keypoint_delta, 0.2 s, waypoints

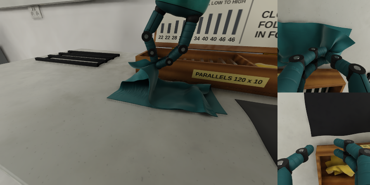R 435 2 139, -3 100 1, -93 -3 38, 39, tips 0 -29 145, 12 28 146, -12 28 146. L 48 66 260, -24 97 7, -94 -25 22, 0, tips 0 11 146, 12 -2 147, -12 -2 147. Base. Head 22 30. Camera 156, 0 50 87, 100 0 0

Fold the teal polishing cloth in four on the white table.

R500500500t500501500i500500500m500500500 L477504505509502499518502497t500493497i500506497m500505498 B500500500
